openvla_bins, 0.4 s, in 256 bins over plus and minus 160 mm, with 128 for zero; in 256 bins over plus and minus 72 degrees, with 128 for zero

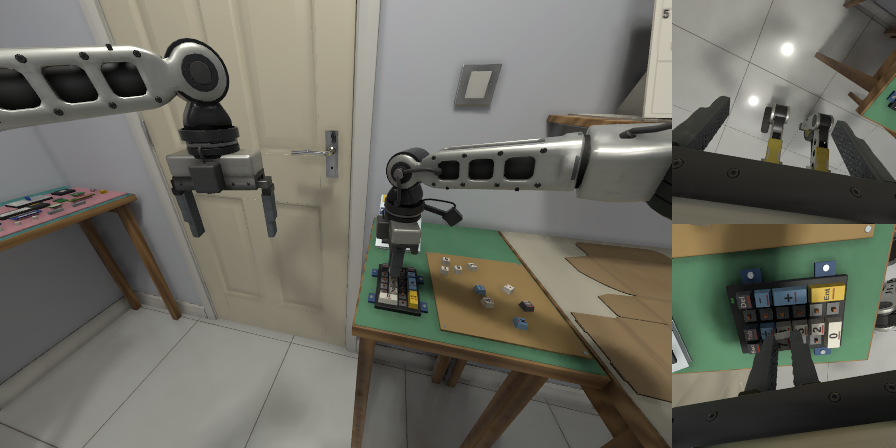R 123 91 473, 0 88 48, -10 48 -87, 15. L -165 7 365, 0 88 48, 100 0 0, 110. Base. Camera 354, 0 -88 -48

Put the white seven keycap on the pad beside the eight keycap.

117 130 132 129 138 134 0 128 128 128 128 128 128 255 128 128 128
